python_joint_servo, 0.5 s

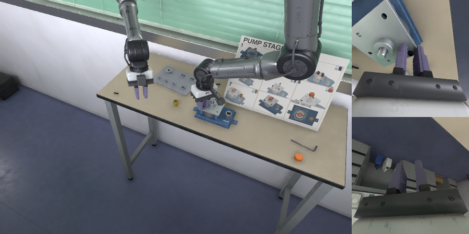R joints -18 31 -50 109 0 -58 0, 163 -128 150, 20 18 -96, -84 54 -7, 20. L joints -16 18 -76 86 -12 -65 -33, -21 42 70, 0 0 -100, 91 -42 0, 16. Torso joints 762. Base. Camera 624 460 798, -51 -45 -73, -66 75 0
right.servo_j([-0.321, 0.543, -0.875, 1.902, -0.001, -1.016, -0.006])
right.gripper.move(0.020)
left.servo_j([-0.282, 0.320, -1.326, 1.504, -0.216, -1.134, -0.582])
left.gripper.move(0.016)
torso.move(0.762)
base.move(0.000, 0.000, 0.000)

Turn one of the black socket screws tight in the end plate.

right.servo_j([-0.321, 0.543, -0.875, 1.902, -0.002, -1.016, -0.005])
left.servo_j([-0.547, 0.195, -0.910, 1.506, -0.364, -1.044, 0.212])
